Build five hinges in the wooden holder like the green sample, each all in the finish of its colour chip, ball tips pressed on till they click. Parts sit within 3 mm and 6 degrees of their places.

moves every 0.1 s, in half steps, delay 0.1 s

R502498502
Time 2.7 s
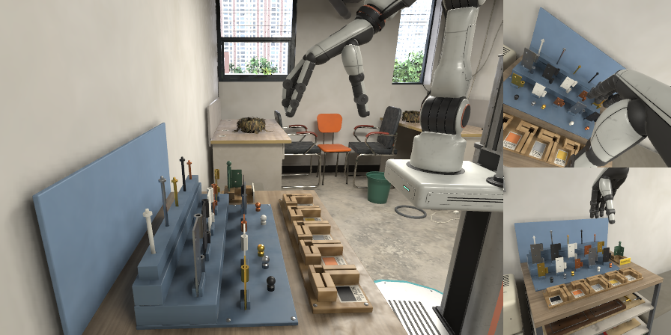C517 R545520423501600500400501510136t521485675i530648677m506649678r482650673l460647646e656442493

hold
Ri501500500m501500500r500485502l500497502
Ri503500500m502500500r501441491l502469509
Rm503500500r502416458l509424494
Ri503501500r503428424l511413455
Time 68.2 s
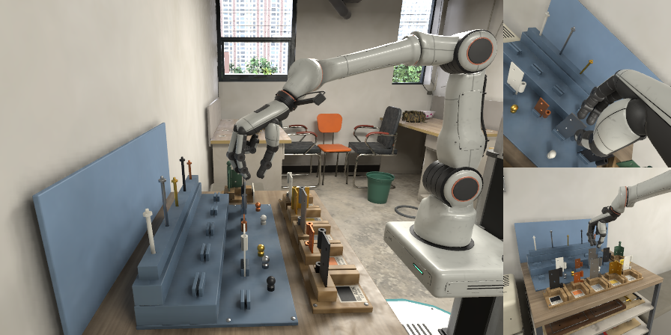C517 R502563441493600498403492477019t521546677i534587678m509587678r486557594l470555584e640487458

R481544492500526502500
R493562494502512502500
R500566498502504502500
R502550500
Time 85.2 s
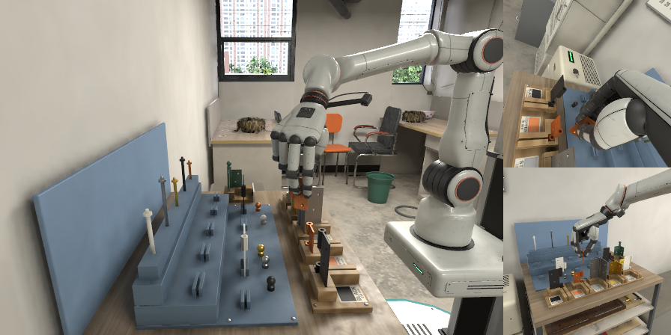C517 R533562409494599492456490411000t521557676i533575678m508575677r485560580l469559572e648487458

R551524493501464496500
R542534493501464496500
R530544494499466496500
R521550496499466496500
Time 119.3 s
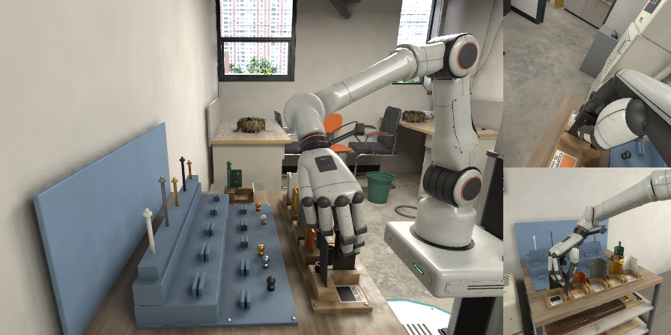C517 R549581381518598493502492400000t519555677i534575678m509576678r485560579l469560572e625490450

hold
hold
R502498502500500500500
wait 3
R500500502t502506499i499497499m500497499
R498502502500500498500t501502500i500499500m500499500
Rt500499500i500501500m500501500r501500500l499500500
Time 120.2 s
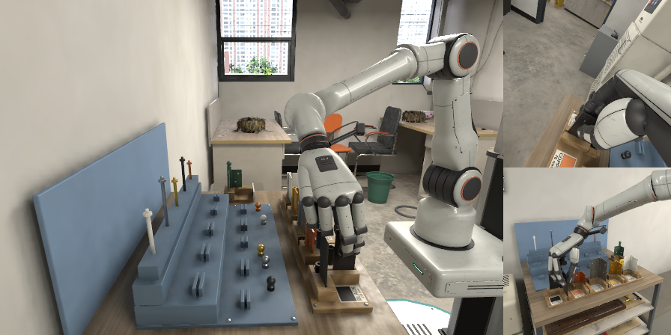C517 R549581381517598493502492400000t519555677i534575678m509576678r485561579l469560572e625490450

Rt500498500i500501500m500501500
R502500502499500504500t500498499i500502499m500502499
R503496503500500508500t500498500i500503500m500503500
R506492501499500514500t500494500i500507500m500507500r499499503l501500502
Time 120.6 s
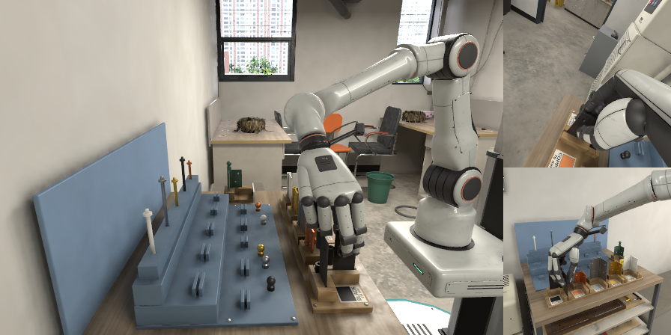C517 R548581381517598493502492400002t520553677i534577678m510577679r486560579l467560572e626490450

R508490502498500518500t501493500i500509500m500509500r499499505l503496504
R507492504498502518500r500498505l502498505
R507494504499502516500r500498509l501498507
Rt501499500m499501500l501499506
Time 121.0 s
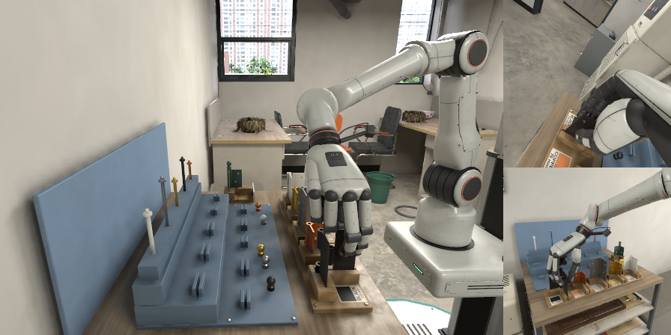C517 R549580381504600492503492400018t520547677i534585678m510586678r486559584l469557576e633488452

Rt501500500r500499506l501499506
Rr500500503
Rr500500503l500500502
Rt500503500i500498500m500497500
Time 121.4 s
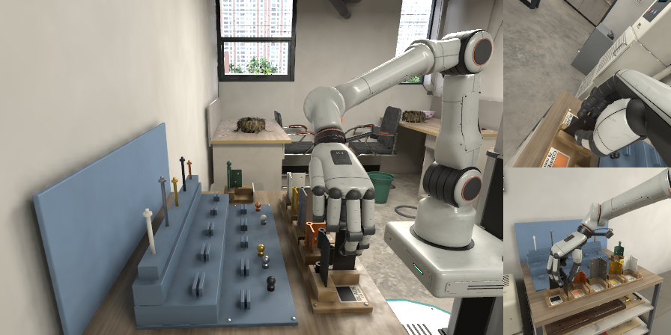C517 R549580381501600491503491400020t521546677i534587678m509587678r486557592l470556584e635488453

Rt500505500i500496500m500495500
Rt500505500i500496500m500495500
Rt500505500i500495500m500495500
R500500500500500502500t500504500i500495500m500495500
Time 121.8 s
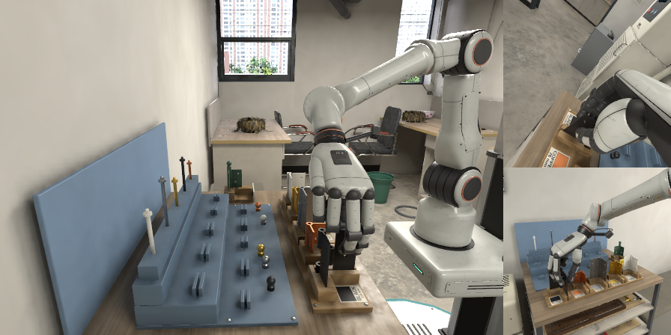C517 R549580381501600491503491400012t521550677i534583678m509583678r486557594l469556584e635488453

Rt500504500i500495500m500495500
Rt500505500i500495500m500495500
Rt500505500i500495500m500495500
Rt500501500i499500500m500499500
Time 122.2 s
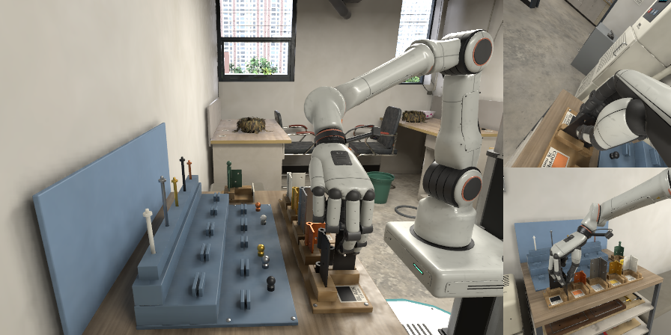C517 R549580381500600491503491400001t521555677i534577678m509577679r486557594l469556584e636488453

R502498502t501509496i499497498m500496497r500500498l501500499
Rt502518493i498493497m499492495r500500496l501501496
Rt503524491i498490496m499489494r500500496
Rt502522491r500500496l501501496
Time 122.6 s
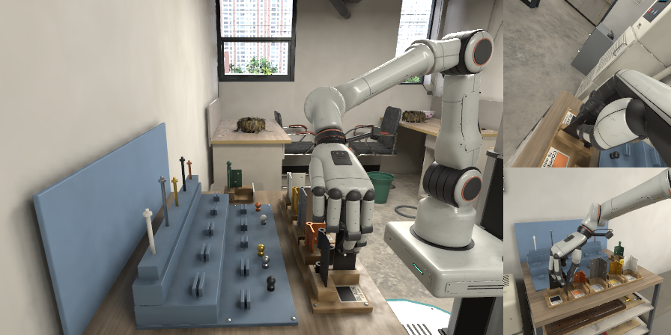C517 R549580381500600491503491400000t521557676i534576678m509576678r486557591l470556582e636488453

Rt502522492i498490496r500500496l501501497
Rm499489494r500501496l501501497
Rr500501496l500501497
Rr500501496l500501497
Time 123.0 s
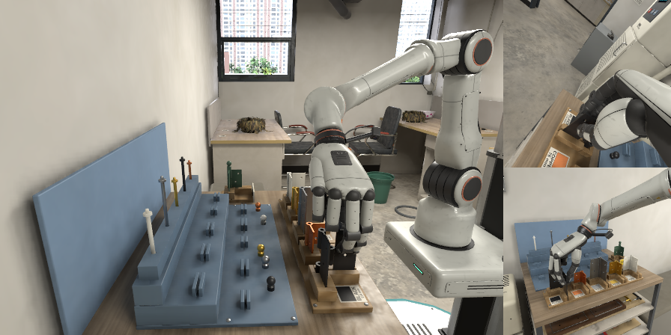C517 R549580381500600491503491400000t521557676i534576678m508576678r486558586l470558578e636488453

hold
R502498502499500504500r500501496l500501497
R502500502500500508500
R500500502500500508500
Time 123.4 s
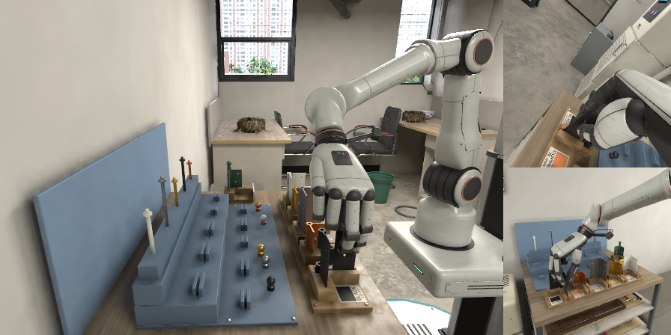C517 R549580381498600491503491400000t521557676i534576678m508576678r486559582l469559574e636488453

R496498501r499502498l500500499
R491498502500500502500
R489500502
R491500502
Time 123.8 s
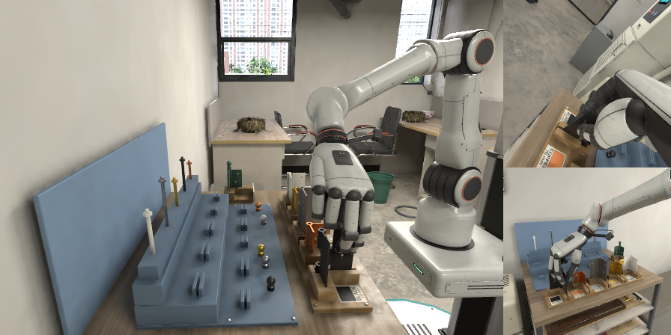C517 R547580381496600491503491400000t521557676i534576677m508576678r486560580l469559573e637488454

R491498502
R491498502
R492500500
R492500500
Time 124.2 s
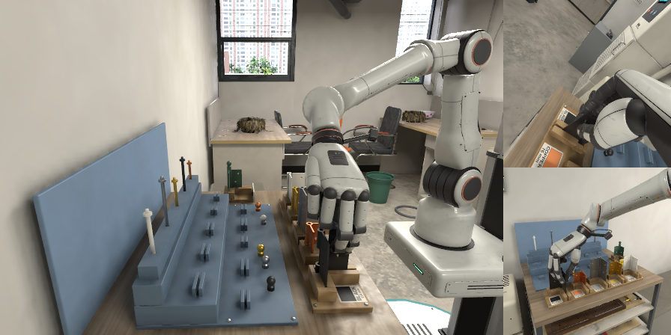C517 R545580381496600491503491400000t521557676i534576677m508576678r486560580l469559573e635488453

R491498502
hold
hold
hold
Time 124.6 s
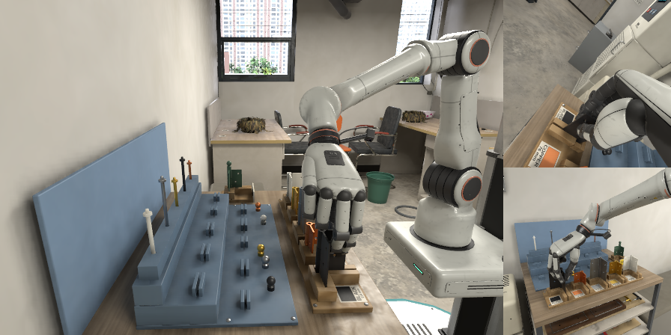C517 R544580381496600491503491400000t521557676i534576677m508576678r486560580l469559573e633488453

Rt501511496i499495498m500494497
Rt501500500i500499500m500499500
Rt500499500i500501500m500501500
Rt500499500i500502500m500502500
Rt500499500i500503500m500503500
Rt500498500i500503500m500503500
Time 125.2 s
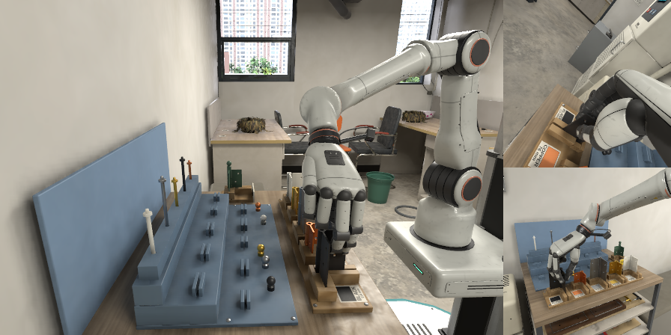C517 R544580381495600491503491400002t521555676i534578678m508578678r486560580l469559573e634488453

Rt500492500i500508500m500508500r500500504l501498503
Rr500498505l501497505
Rm501505500r501496506l501497508
Rm501502500r500498508l500499505
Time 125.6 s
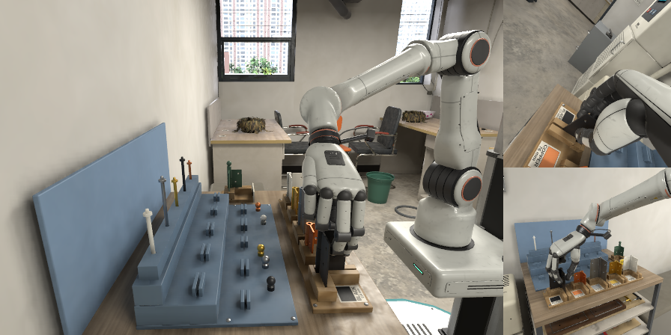C517 R544580381495600491503491400016t521548676i534585678m508586678r486559584l469557576e634488453

hold
R500492502r500500506l501500502e500492500
R500478502r500500503l501499503e500480500
R502464502r500500503l501499503e500466500
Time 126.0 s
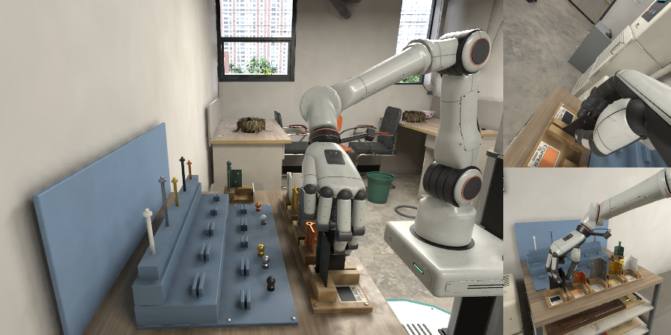C517 R544580381495600491503491400018t521547676i534586678m509587678r486557591l469556581e634488453

R502454502l500500503e502458500
R502446502e504456501
R502446502e504456501
R502454502l501500500e500458500
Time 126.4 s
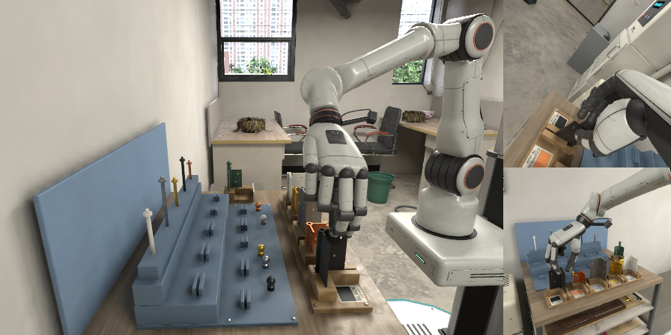C517 R544569381495599491503491400018t521547676i534586678m509587678r486557594l469555585e634480453

R502460502e498460500
R500458500e500460500
R502458502e500460500
R502460502e500458500
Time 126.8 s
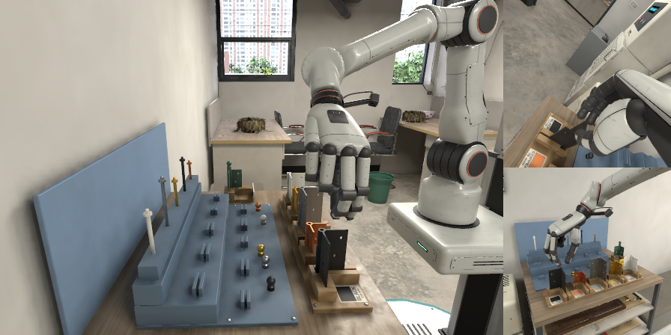C517 R544560381495599491503491400018t521547676i534586678m509587678r486557594l470555585e634471453

R502460502e500458500
R502458500e500458500
R502456502e500458500
R502462502e498458500
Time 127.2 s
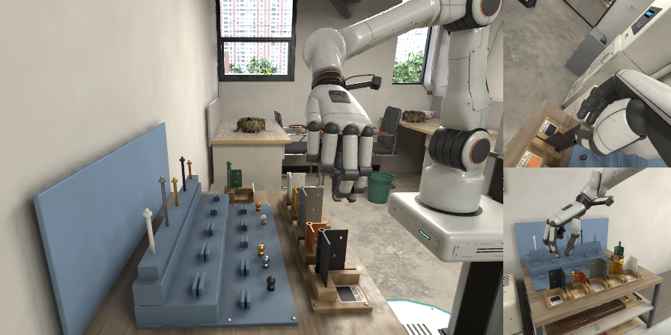C517 R544551381495599491503491400018t521547676i534586678m509587678r486557594l470555585e634461453

R500472502e496462499
hold
hold
hold
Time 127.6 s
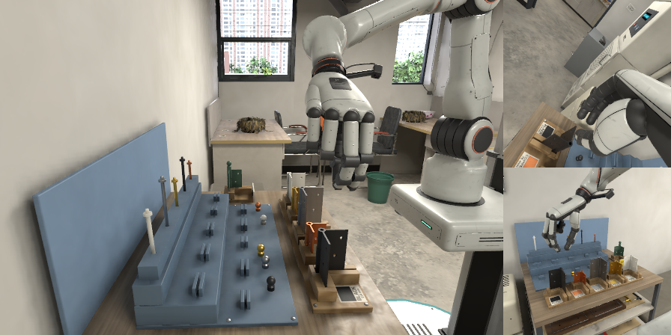C517 R544547381495600491503492400018t521547676i534586678m509587678r486557594l470555585e633454453

hold
hold
R493480503500508500500t500497500i500503500m500503500
R478464506500518500500t500496500i500504500m500504500
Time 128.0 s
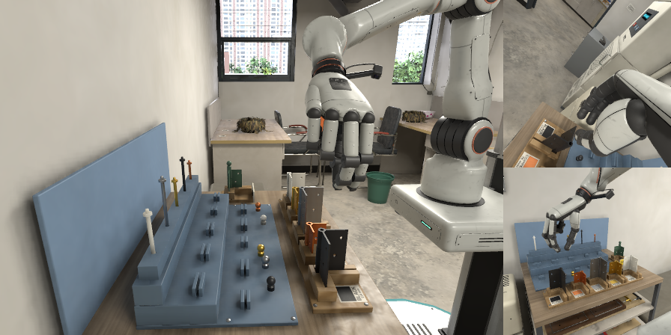C517 R544547381495600491503491400018t521547676i534586678m509587678r486557594l470555585e634455453

R451468508498526500500m500503500
R426484511498530500500
R413494512500534498500
R412496511500536500500
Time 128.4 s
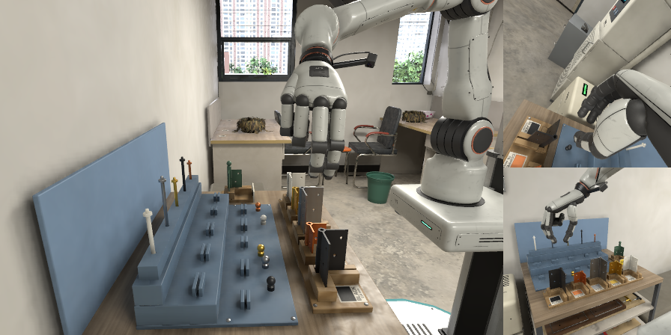C517 R533541382495600492486491401026t521543676i534590678m509590678r486557594l470555585e632455452

R412496511500536502500
R412496511500534502500
R412496511500534502500
R412496511500536502500
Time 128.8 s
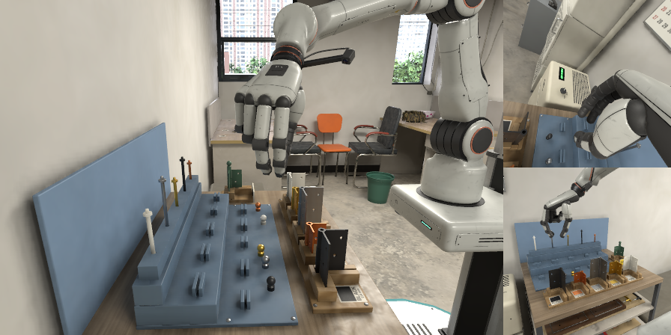C517 R512541385495600494458492410026t521543676i534590678m509590678r486557594l470555585e622457450

R412496511500536502500
R410496511500536502500
R410496511499536504500
R412494511499536504500
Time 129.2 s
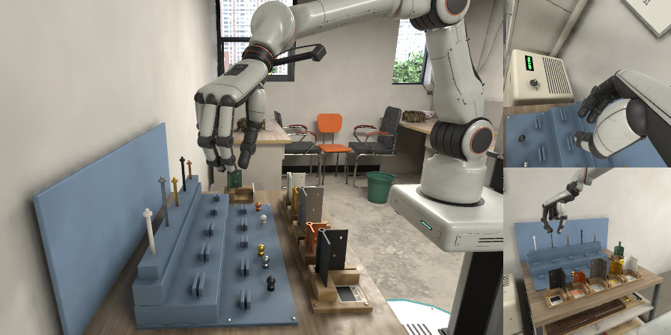C517 R492540387496600495435493424026t521543676i534590678m509590678r486557594l470555585e612462447

R413494512500534502500
R412496510500534502500
R410496511501536504500
R416498510501536504500
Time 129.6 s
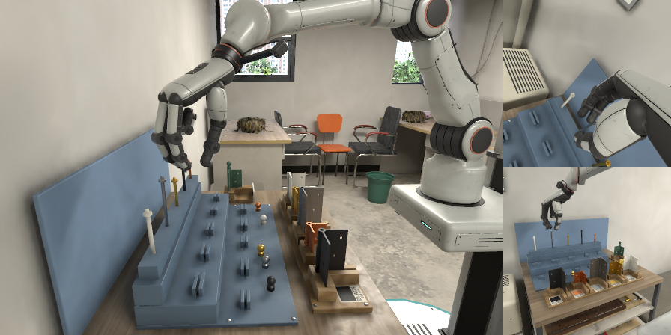C517 R472540389496600496418494444026t521543676i534590678m509590678r486557594l470555585e600468444

R433512508500530502500
R456530505500524502500
R477540503501514504500
R494538501
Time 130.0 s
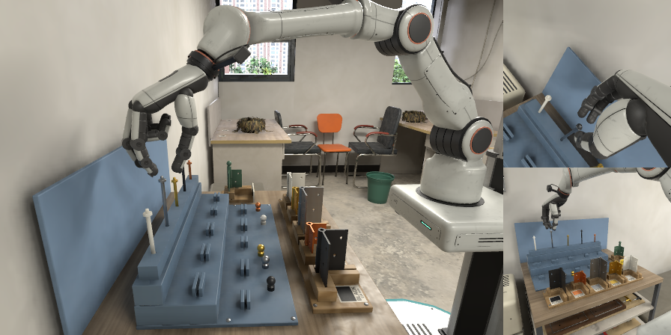C517 R459544390496600497408495462026t521543676i534590678m509590678r486557594l470555585e590477441

R502526500
hold
hold
hold
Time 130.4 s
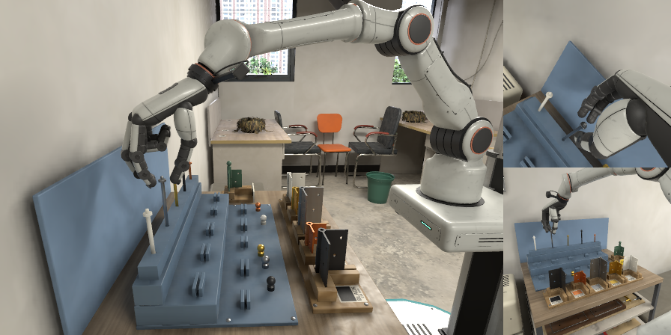C517 R459549390494600497408493462026t521543676i534590678m509590678r486557594l470555585e590477440

Rt500503500i500498500m500497500
Rt500505500i500496500m500495500
R503500503t500505500m500495500
Rt500504500i500496500m500495500
Rt500504500i500496500m500495500
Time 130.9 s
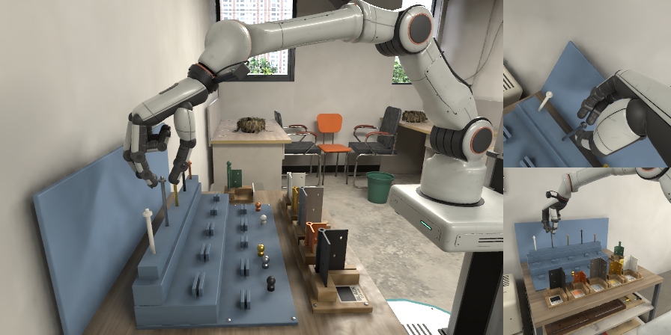C517 R459549390494600498408493462018t521547676i534587678m509586678r486557594l470555585e590477440

Rt500504500i500496500m500495500
Rt500504500i500496500m500495500
Rt500504500i500496500m500495500
R502498502t500499500i500496500m500499500
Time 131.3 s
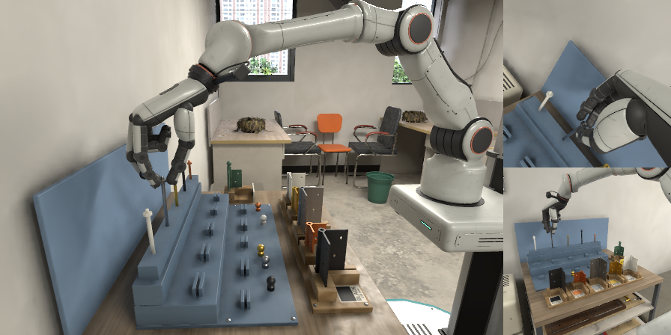C517 R459549390494600498408493462009t522551677i534582678m509580678r486557594l470555585e590477440

Ri500495500
Rt500504499i499499500m500497499
Rt500511497i499499499m500495498r500500497l500500498
Rt501514496i499499498m499493497r500500496l501500496
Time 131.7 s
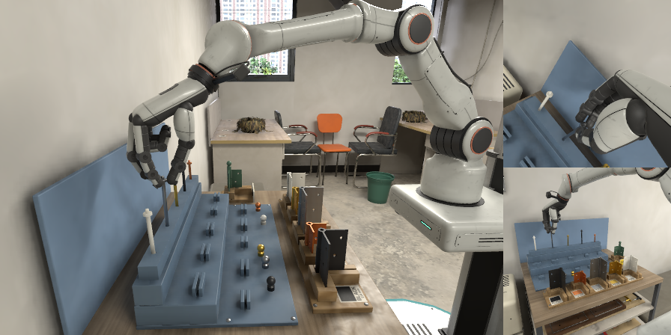C517 R459549390494600498408493462007t522550677i534578678m509579678r486557594l470555585e590477440

R502492502i499497498r500500496
R502470502t500509497i499495498r500500496l501501496
R507444506500504500500t500508498m500495498r500500496l501501496
R529434517500516500500t500509497i498493498r500500496
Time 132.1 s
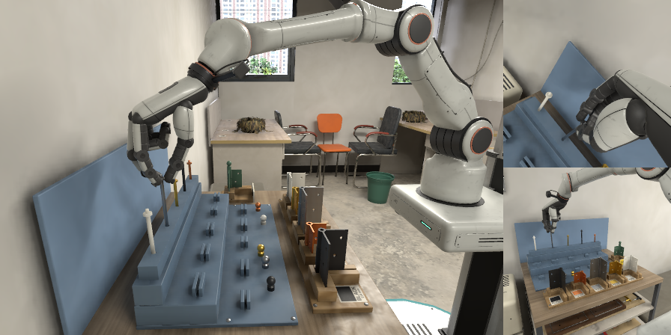C517 R459547390494600498408493462003t522555676i534581678m508577678r486557589l470556580e590477440

R555438528500528500500r500501496l500501497
R578456537500534500500t500511497m500495498r500501496l500501497
R591474544500538500500t500512496m500494497r500501496l500501497
R596486549502538498500t500513496i499492497r499501496l500501497
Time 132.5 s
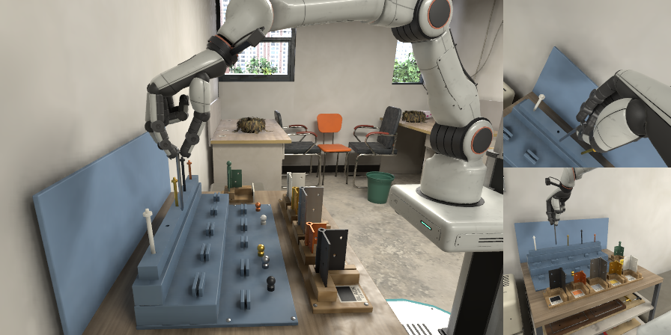C517 R469535396493600498402493480003t522554676i534580678m509577678r486558584l470557576e603467442

R598488550503538497500r499501497
R596486547503536497500r499502498l500501498
R596486549503536497500
R598486550503538497500
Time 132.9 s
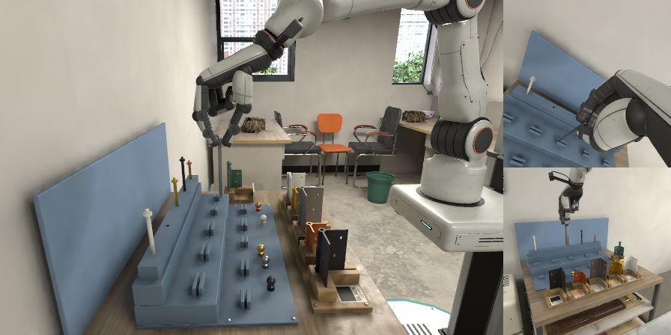C517 R486533405492600499400492505002t522554676i534579677m509576678r486558581l469558573e622458448

R598488550503538497500i498493498r500502499l500501500
R598488550503538497500
R598486550501538496500
R596486549501538496500
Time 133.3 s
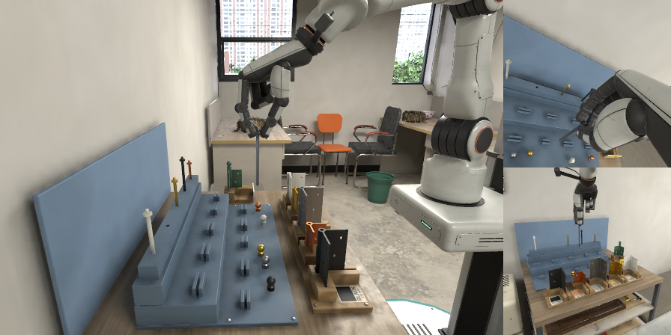C517 R509530417492600501407492536002t522554676i534579678m509576678r486561580l469560572e640454454

R594488549503538495500
R581492542503532495500
R563496532501526494500
R544512522501520494500
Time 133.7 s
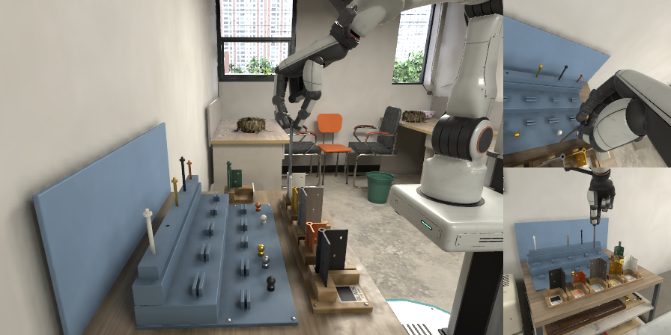C517 R528527427493600503420493559002t522554676i534579678m509576678r486561580l469560572e652453460

R528526514503516497500
R512522509
R505508503t500511497i498494498m500495498
Rt500512496i498493497
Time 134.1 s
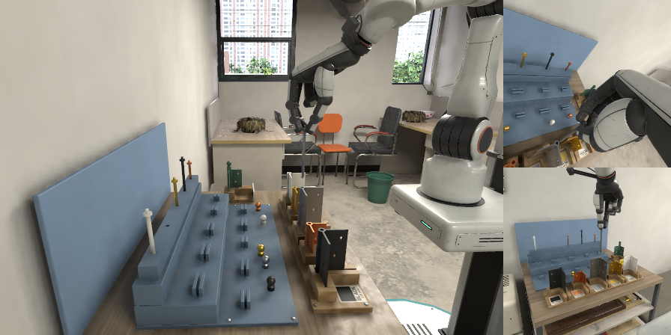C517 R535530430494600504427493568002t522554676i534579678m509576678r486561580l469560572e655453461

R502498500500500498500t499508498i498495498m500496499
hold
R500500502
R501506504t500509497
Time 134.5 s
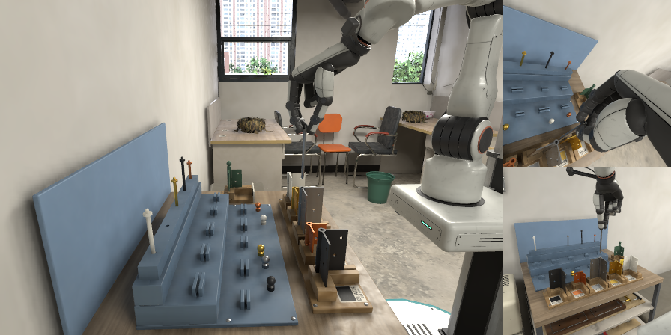C517 R535531430495600504427494568003t522554677i534580678m509577678r486561580l469560572e654453461

R501512504
R503516503498500502500
R503518503
R503514503
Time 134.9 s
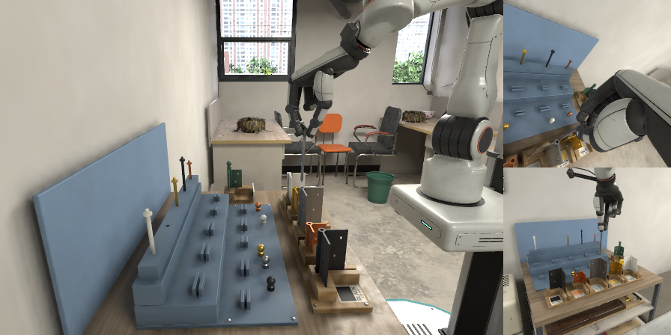C517 R535533430495600504427494568003t522554676i534580678m509577678r486561580l469560572e654453461

R502512502
R502510502
R500510502
R500506502
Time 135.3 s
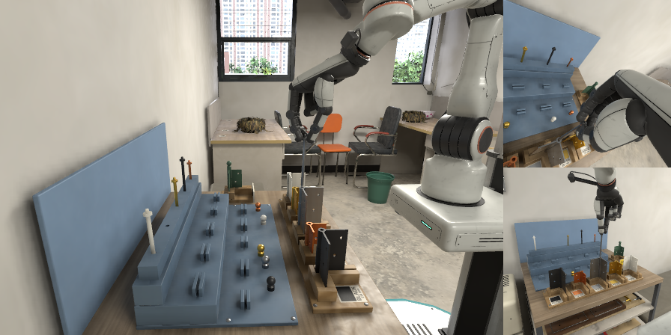C517 R536536431495600503427494568003t522554676i534580678m509577678r486561580l469560572e654453461

R502504502
hold
hold
R500498500
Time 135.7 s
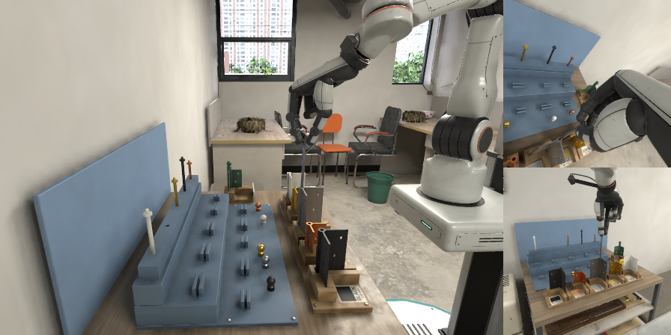C517 R536538431495600503427494568003t522554676i534580678m509577678r486561580l469560572e654453461

hold
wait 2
R502520502
R502542502
R502556502t499510497
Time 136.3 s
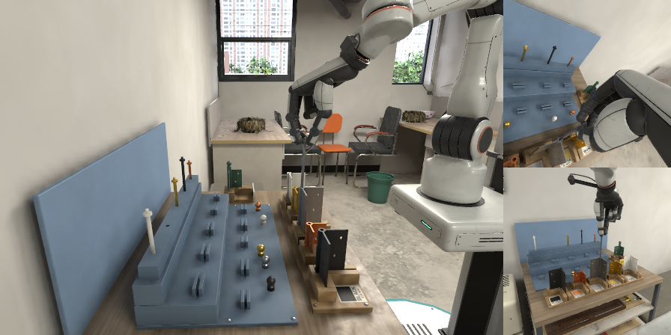C517 R536539431495600503427494568003t522554676i534580678m509577678r486561580l469560572e654453461

R502554502
R502554502t499511496i499494498m499495497
R502554500t500513496i499493498m499494497
R502558500t500511496i499494498m500495497
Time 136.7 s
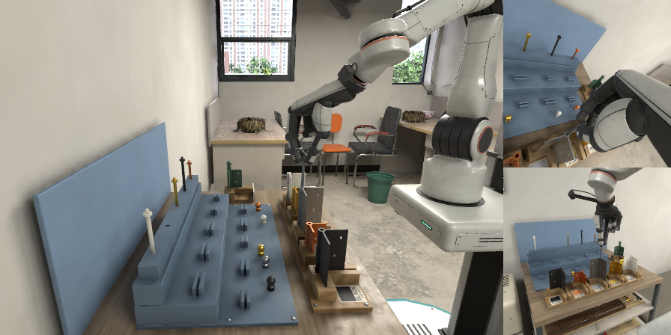C517 R536551431495600504427494568003t521554676i534580678m509577678r486561580l469560572e650453459

R500554502t500512496i498493497m500494497
R500548502t500513496
R502538502
R504528501
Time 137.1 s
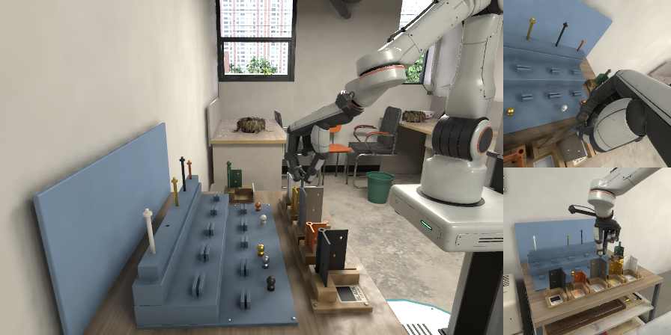C517 R535563431495600504427494568002t521554676i534579677m509576678r486561580l469560572e646453456

R502520500
R502510502t500508497i499495498m500496498
Ri499495499
Rt500509497
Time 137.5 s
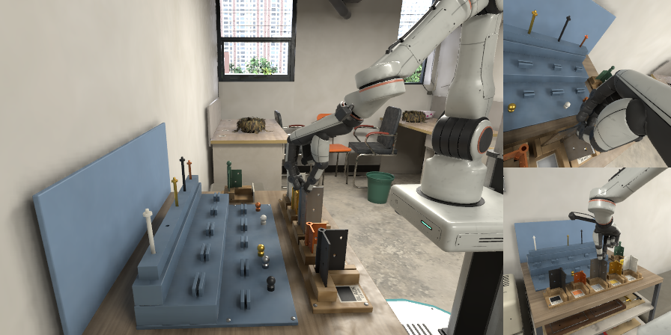C517 R536568431495600504427494568002t521554676i534579677m509576678r486561580l469560572e644453455

Rt500511497i499494498m500495498
Rt500509497i499495498m500496498
Rt500503499i499499499m500499499
R502498500t500499500i500501500m500501500
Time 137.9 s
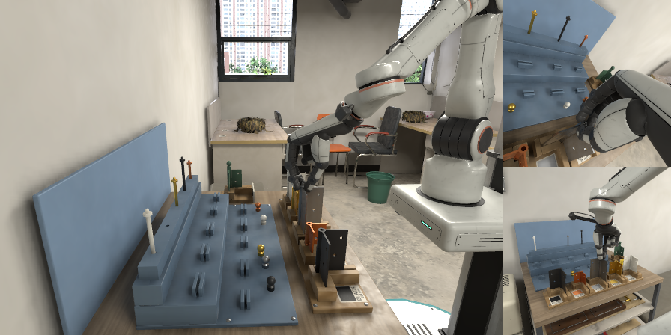C517 R536568431494600504427494568002t521554676i534579677m509577678r486561580l469560572e644453455

Rt500498500i500502500m500501500
Rt500498500i500502500m500502500
Rt500498500i500502500m500503500
R500494502t500494500i500505500m500508500r500499502l500499502
